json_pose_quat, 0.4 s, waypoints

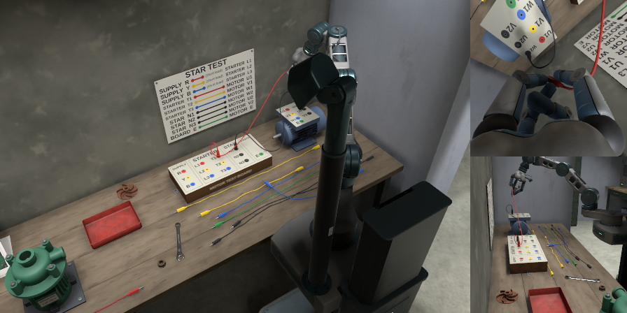R 704 -307 1079, 44 5 -90, 89 9 44, 0, tips 0 -16 157, 26 0 161, 0 -23 98, 5 0 142. Base. Camera -532 624 2006, 67 -32 -67, -49 -87 -7
{"arm": {"position": [0.704, -0.307, 1.079], "rotation": [0.149, 0.654, 0.722, 0.170], "gripper": 0.000, "thumb": [0.000, -0.016, 0.157], "index": [0.026, 0.000, 0.161], "middle": [0.000, -0.023, 0.098], "ring": [0.005, 0.000, 0.142]}, "base": [0.000, 0.000, 0.000]}

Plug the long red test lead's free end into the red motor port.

{"arm": {"position": [0.710, -0.313, 1.057], "rotation": [0.139, 0.737, 0.624, 0.220], "thumb": [0.000, -0.015, 0.157], "index": [0.012, 0.000, 0.156], "middle": [0.000, -0.023, 0.099], "ring": [0.012, 0.000, 0.137]}}
